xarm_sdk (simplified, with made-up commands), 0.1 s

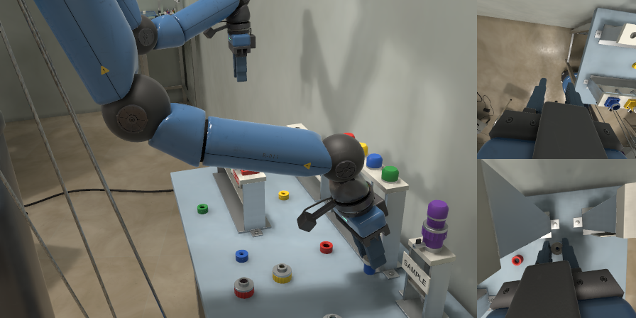R 569 -281 60, 35 3 -94, 9 -100 0, 24. L 506 411 225, 0 0 -100, -7 -100 0, 40. Base. Camera 192 -887 584, 20 88 -43, 97 -24 -4
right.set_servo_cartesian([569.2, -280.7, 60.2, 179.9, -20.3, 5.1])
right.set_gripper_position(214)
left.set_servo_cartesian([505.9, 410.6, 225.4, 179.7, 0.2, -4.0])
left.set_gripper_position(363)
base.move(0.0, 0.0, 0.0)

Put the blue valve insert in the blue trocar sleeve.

right.set_servo_cartesian([557.0, -241.2, 77.9, 179.9, -20.3, 8.6])
right.set_gripper_position(3)
left.set_servo_cartesian([505.5, 411.0, 225.5, 179.7, 0.2, -4.0])
base.move(0.2, 0.3, 0.0)
